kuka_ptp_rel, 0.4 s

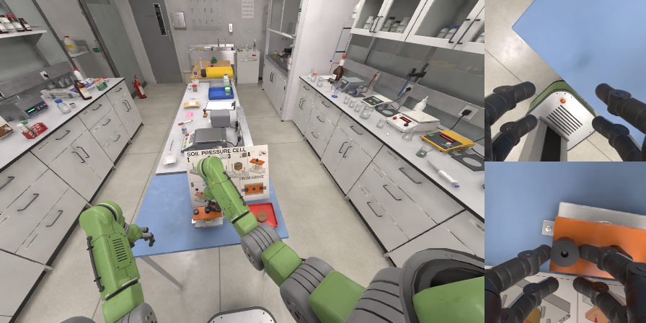R joints -28 28 21 61 123 144 51, 547 55 94, 0 0 -100, -18 98 0, 23, tips 18 -20 147, 18 20 146, -18 15 146, -18 -15 146. L joints 28 -29 74 65 125 141 -128, 399 368 75, 0 0 -100, 70 -71 0, 57, tips 18 36 146, 18 -37 146, -18 -36 146, -18 36 146. Torso joints 765. Base. Camera 116 -8 768, 73 -9 -68, -12 -99 0

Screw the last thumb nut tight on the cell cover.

R: PTP_REL {A1 -0.26, A2 -0.58, A3 1.50, A4 -2.01, A5 1.46, A6 -2.01, A7 -3.23}
R: GRIP(3.9)
R: SET_thumb({thumb_x 0.1, thumb_y 36.4, thumb_z -25.0})
R: SET_index({index_x 0.0, index_y -50.2, index_z -39.7})
R: SET_middle({middle_x 0.0, middle_y -48.9, middle_z -39.1})
R: SET_ring({ring_x 0.0, ring_y 49.0, ring_z -40.2})
L: PTP_REL {A1 0.02, A2 0.97, A3 -2.40, A4 1.63, A5 -0.29, A6 0.39, A7 -0.31}
L: GRIP(56.9)
SET_torso({t1 3.9})
